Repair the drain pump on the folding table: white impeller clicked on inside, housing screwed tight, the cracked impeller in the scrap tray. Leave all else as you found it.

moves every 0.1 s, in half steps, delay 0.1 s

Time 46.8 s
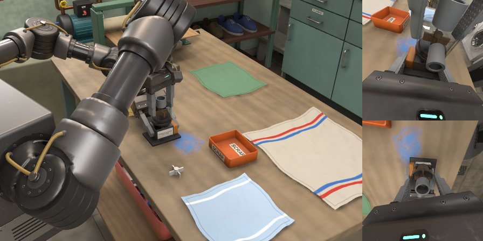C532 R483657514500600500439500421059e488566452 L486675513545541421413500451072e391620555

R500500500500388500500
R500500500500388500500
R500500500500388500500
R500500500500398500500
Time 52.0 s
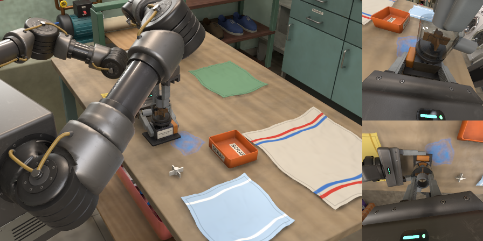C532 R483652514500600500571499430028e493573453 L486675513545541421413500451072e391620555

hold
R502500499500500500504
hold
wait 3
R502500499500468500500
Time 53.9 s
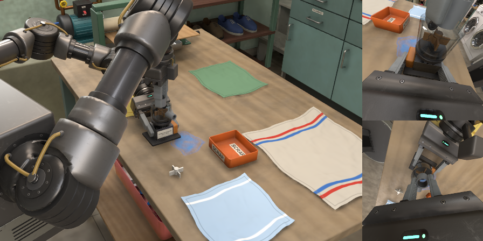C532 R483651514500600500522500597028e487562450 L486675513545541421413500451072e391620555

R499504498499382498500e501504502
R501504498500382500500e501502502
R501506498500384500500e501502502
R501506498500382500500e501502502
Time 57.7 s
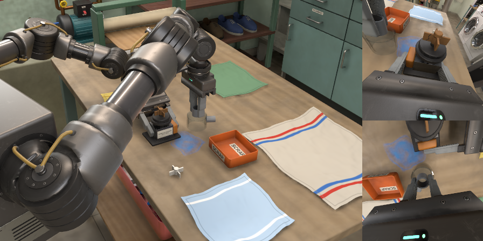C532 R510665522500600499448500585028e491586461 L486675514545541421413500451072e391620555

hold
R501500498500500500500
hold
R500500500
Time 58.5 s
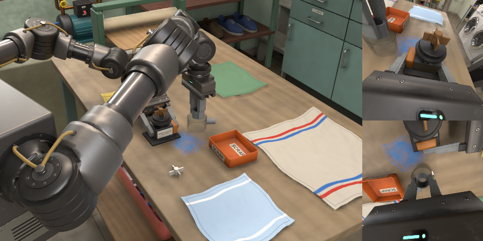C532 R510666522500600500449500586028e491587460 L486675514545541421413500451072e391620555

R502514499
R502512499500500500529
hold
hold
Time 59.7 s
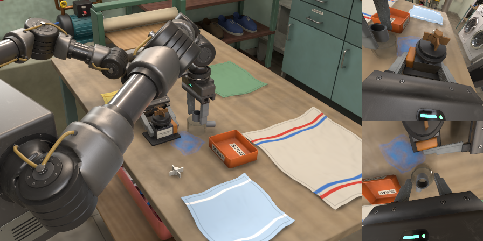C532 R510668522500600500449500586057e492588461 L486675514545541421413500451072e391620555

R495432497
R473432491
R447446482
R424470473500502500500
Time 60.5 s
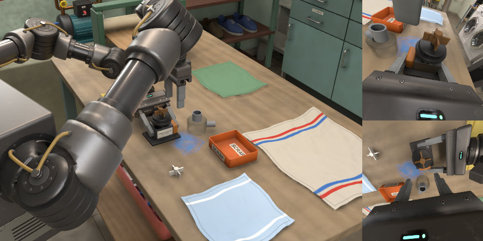C532 R491652516501600500450500587057e492573454 L486675514545541420413500451072e391620555

R470532490498502501500
R488538495
R498534499
R502520499
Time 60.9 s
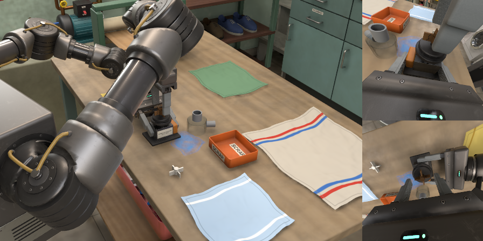C532 R483657514500600500451501587057e493573453 L486675514545541421413500451072e391620555

hold
hold
R502500499500500500460
R502500499500500500460
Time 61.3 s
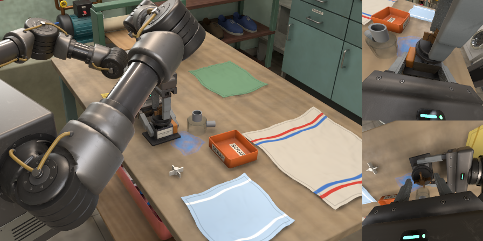C532 R483660514500600500451500587057e493574454 L486675514545541421413500451072e391620555

R500500500500500500460
R499500498500500500460
R500500500501500502490
R500500500501500502490
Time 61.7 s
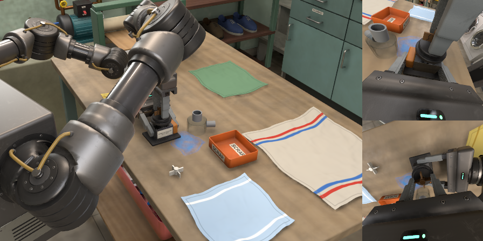C532 R483660514500600500451500587041e493574454 L486675514545541421413500451072e391620555

R500500500500500500490
hold
hold
hold
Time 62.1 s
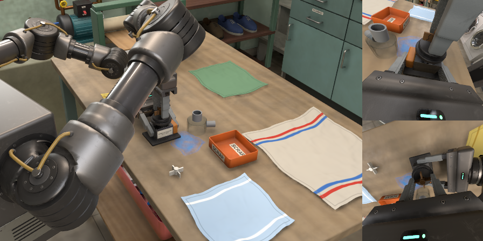C532 R483660514500600500451501587041e493574454 L486675514545541421413500451072e391620555

hold
R500492500 L503510495
R500484500 L503514495
R500476500 L503518495
R500468500 L503522495
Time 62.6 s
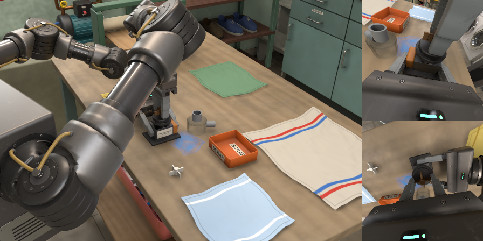C532 R483660514500600499451501587041e493574454 L486675514545541420413500451072e391620555

R498454501502496501500
R506466498500492500500
R533476491498486501500 L501518496
R559486479498480501500 L501512496
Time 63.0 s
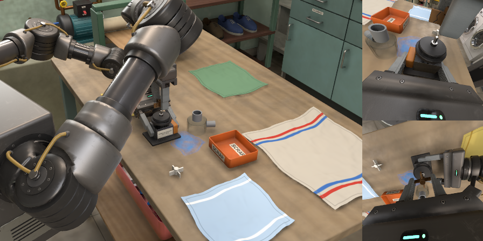C532 R483652514500600500448500585041e492570452 L486675514545541420413500451072e392621555

R585494468501476502500 L501508496
R596504463500474500500 L501506496
R603508461500474500500 L501504496
R603508461500474500500
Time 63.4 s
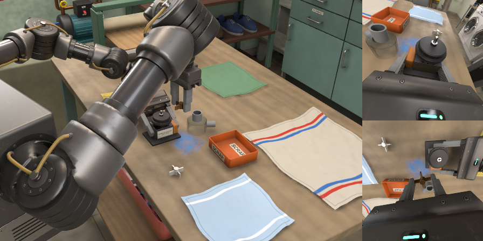C532 R500651507500600500434500575041e499568446 L486675514545541420413500451072e391620555

R603506461500474500500
R601510459499474498500
R591522462502472499500e544518471
R580538467502472499500e547536476
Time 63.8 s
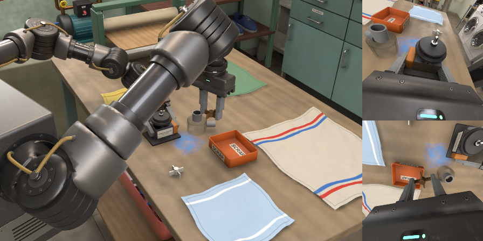C532 R520653499500600500422500562041e508568439 L486675514545541421413500451072e391620555

R561556475500474500500e540544487
R545564483499476498500e532548495
R528554490499482498500e526544497
R519538493500488500500
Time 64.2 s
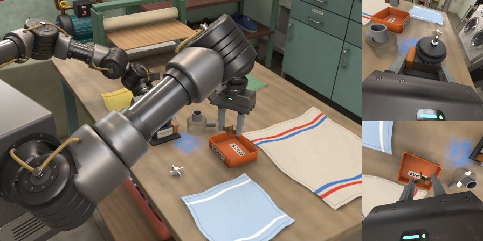C532 R532664495500600500412500547041e516576436 L486675514545541421413500451072e391620555

R507520496500494500500
hold
hold
hold
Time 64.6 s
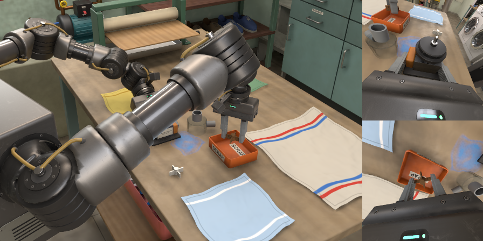C532 R533668494500600500410500543041e518581436 L486675514545541421413500451072e391620555

R503514497 L501504498
R505530496 L500506500
R503542497
R502542501
R501536502e511532501
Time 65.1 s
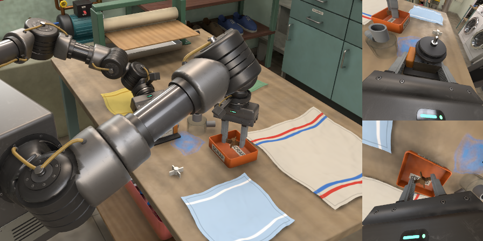C532 R534673494500600500410500544041e519584436 L486675514545541421413500451072e391621555

R501526502500500500510e510528499
R500514500500500500507e508518498
hold
hold
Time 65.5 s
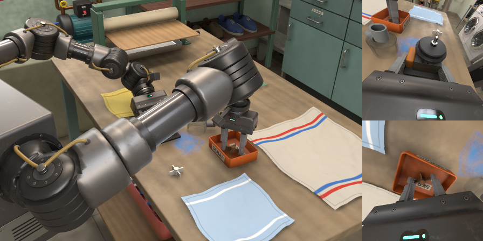C532 R534678494500600500410500544043e521589436 L486675514545541421413500451072e391620555

hold
hold
R500484500
R500466500500498500500
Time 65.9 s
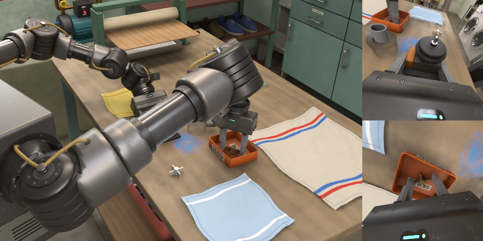C532 R534678494500600500410500544048e521589436 L486675514545541421413500451072e391620555

R500446500500488500500
R495440495500478500509
R475454486500470500500
R455478473500466500500
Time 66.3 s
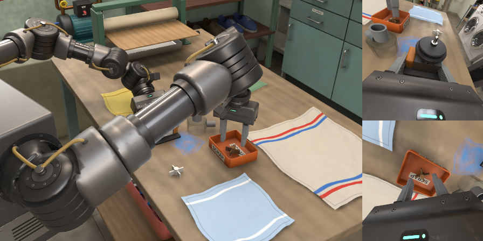C532 R534669494500600500407500536048e520583435 L486675514545541420413500451072e391620555

R443494466500462500500
R438500463500460500500
R438500463498462501500
R438502463499462502500
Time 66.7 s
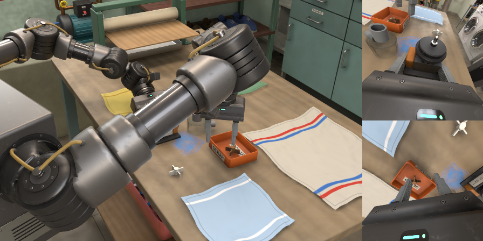C532 R523666488501600501401501512057e522577428 L486675514545541420413500451072e391620555

R438500463501462502500e502480479
R438500463501462502500
R438500463498462501500
R438502465498462501500
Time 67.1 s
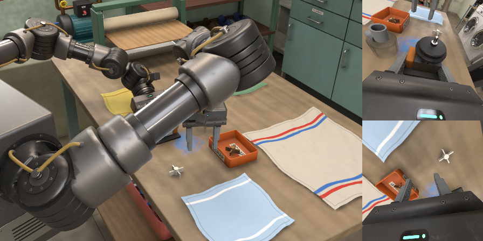C532 R510666480500600500401500485057e523573424 L486675514545541420413500451072e391620555

R438508465500462500500
R445514468501464502500
R460516476499470502500
R475516484499480502500
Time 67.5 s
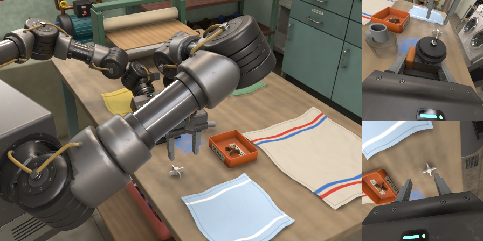C532 R498668473501600500409501460057e523572422 L486675514545541420413500451072e391620555

R486510494500490500500
R495504497500496500500
hold
hold
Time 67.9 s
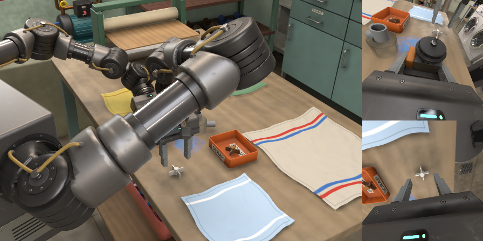C532 R494670471500600500413500451057e523572423 L486675514545541421413500451072e391620555

hold
hold
R502514501
R504526501
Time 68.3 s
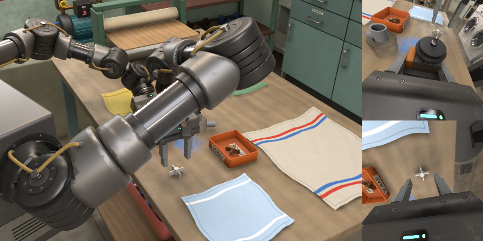C532 R494670471500600500413500451057e523572423 L486675514545541421413500451072e391620555

R504536499
R502536499
R500534500e501518512
R501528502
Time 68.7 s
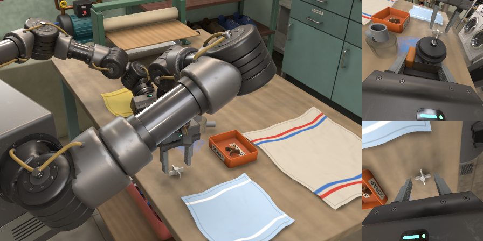C532 R495676471500600500413500451057e524577425 L486675514545541421413500451072e391620555

R500518500
hold
R502500499
R502500499500502500460
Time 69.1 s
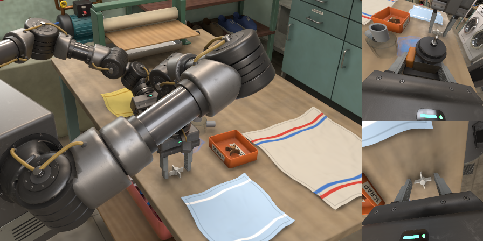C532 R495680471500600500413500451057e524579426 L486675514545541421413500451072e391620555

R502500501500502500460
R501500502500500500460
R500500500500500500460
R500500500500500500490
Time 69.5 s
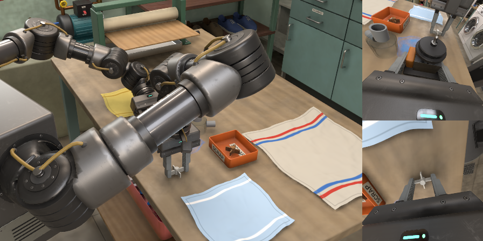C532 R495680471500600500413500451041e524579426 L486675514545541420413500451072e391620555

R500500500500500500490
R500500500500500500490
hold
hold
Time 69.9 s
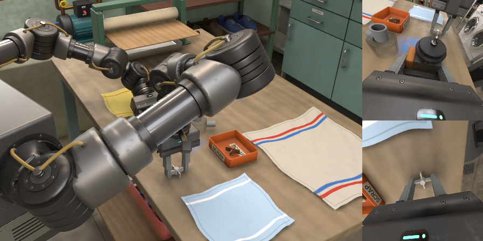C532 R495679471500600500413500451041e524579426 L486675514545541420413500451072e391620555

hold
hold
hold
R502482499
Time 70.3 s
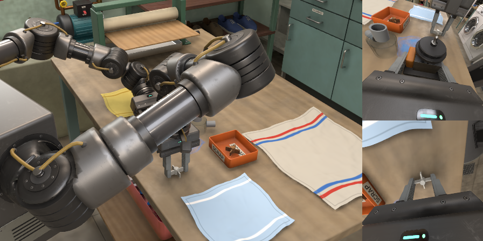C532 R495679471500600500413500451041e524579426 L486675514545541420413500451072e391620555

R501464504500498500500
R496442516500492500500
R491430534500482500500
R487428551500472500500
